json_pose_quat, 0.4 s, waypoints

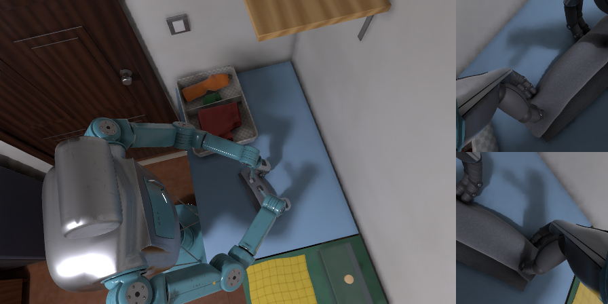R 535 -92 827, -37 1 -93, 93 0 -37, 41, tips 15 19 125, 21 74 125, 4 74 125. L 518 83 829, -37 0 -93, -93 1 37, 42, tips 16 -18 125, 21 -74 126, 4 -74 125. Base. Camera 363 -256 2044, 5 37 -93, 95 -32 -7
{"right": {"position": [0.535, -0.092, 0.827], "rotation": [0.135, -0.696, -0.693, 0.131], "gripper": 0.041, "thumb": [0.015, 0.019, 0.125], "index": [0.021, 0.074, 0.125], "middle": [0.004, 0.074, 0.125]}, "left": {"position": [0.518, 0.083, 0.829], "rotation": [0.135, 0.693, -0.696, -0.132], "gripper": 0.042, "thumb": [0.016, -0.018, 0.125], "index": [0.021, -0.074, 0.126], "middle": [0.004, -0.074, 0.125]}, "base": [0.000, 0.000, 0.000]}

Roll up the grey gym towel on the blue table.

{"right": {"position": [0.532, -0.092, 0.825], "gripper": 0.029, "thumb": [0.015, 0.024, 0.125], "index": [0.021, 0.068, 0.125], "middle": [0.004, 0.067, 0.125]}, "left": {"position": [0.515, 0.083, 0.828], "gripper": 0.028, "thumb": [0.015, -0.025, 0.125], "index": [0.021, -0.066, 0.126], "middle": [0.004, -0.067, 0.125]}}
